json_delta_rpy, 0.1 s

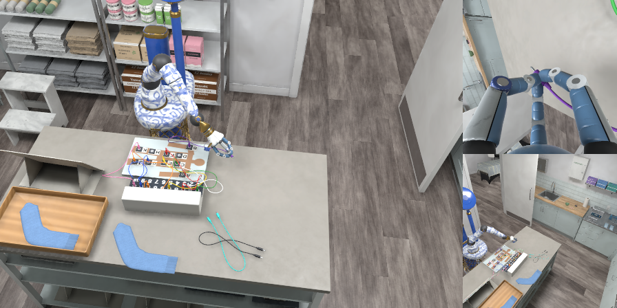R 462 502 125, 29 70 -65, -61 -39 -69, 1, tips 0 -6 142, 10 1 144, -10 1 144. Base. Camera 1869 645 1796, -64 -6 -76, -11 99 1

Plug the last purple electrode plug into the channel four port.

{"arm": {"position": {"x": 2.3, "y": -4.1, "z": 13.7}, "rotation": {"roll": 2.3, "pitch": 4.1, "yaw": -5.1}, "grip": 0.12}}
